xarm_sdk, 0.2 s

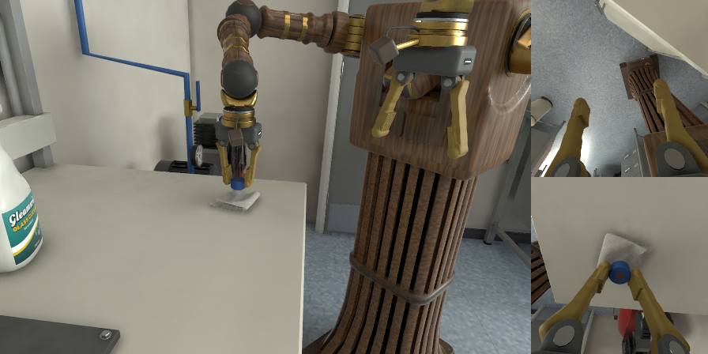R 494 -157 936, 0 0 -100, 60 -80 0, 29. L 429 186 1102, 0 0 -100, 0 -100 0, 100. Camera 889 425 1230, -58 -72 -38, -79 62 3
right.set_servo_cartesian([494.4, -157.5, 936.4, 179.9, -0.2, 37.2])
right.set_gripper_position(248)
left.set_servo_cartesian([428.6, 185.9, 1101.6, -179.9, 0.2, 0.1])
left.set_gripper_position(850)

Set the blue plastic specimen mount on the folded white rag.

right.set_servo_cartesian([494.3, -157.1, 921.9, 179.9, -0.2, 37.2])
right.set_gripper_position(166)
left.set_servo_cartesian([428.6, 185.9, 1101.7, -179.9, 0.1, 0.1])
